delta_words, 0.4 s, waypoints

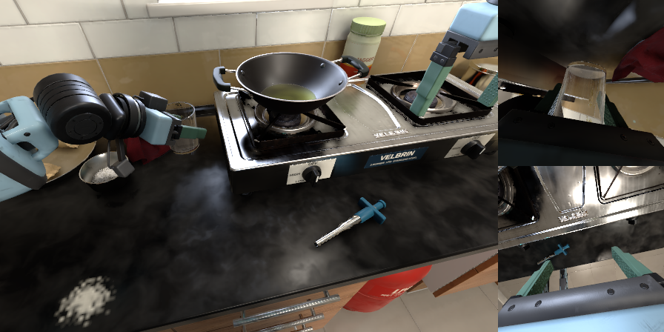R 307 183 318, 1 100 0, 98 -1 20, 110. L -129 293 410, 49 59 64, -79 -1 61, 67. Base. Head -12 45. Camera 1231, 0 71 71, 100 0 0

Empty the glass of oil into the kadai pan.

R right 0 L down 53 close 6 B500500500 E501500
